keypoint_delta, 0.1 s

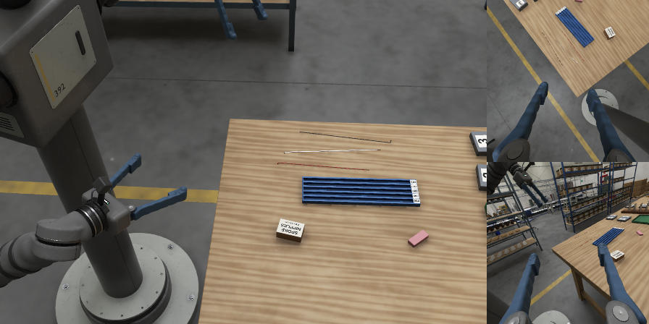R -218 890 751, 63 20 75, 76 4 -65, 124. L -27 797 1165, 33 90 -27, -77 10 -63, 84. Camera 1113, -3 75 66, 100 4 0

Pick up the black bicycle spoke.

R500500500 L519542525529491513470502460
